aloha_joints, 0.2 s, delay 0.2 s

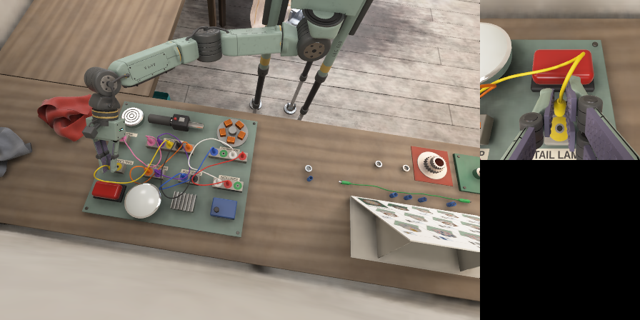R joints 84 86 -65 53 -84 67 -34, 741 -587 78, 73 -3 -68, -4 -100 0, 11. Torso joints 566. Base. Camera 932 -192 772, -35 -1 -94, -12 99 4
[1.464, 1.492, -1.128, 0.925, -1.467, 1.175, -0.596, 0.09, 0.566, 0.000, 0.000, 0.000]

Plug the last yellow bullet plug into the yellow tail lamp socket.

[1.517, 1.472, -1.126, 0.994, -1.466, 1.172, -0.585, 0.04, 0.566, 0.000, 0.000, 0.000]
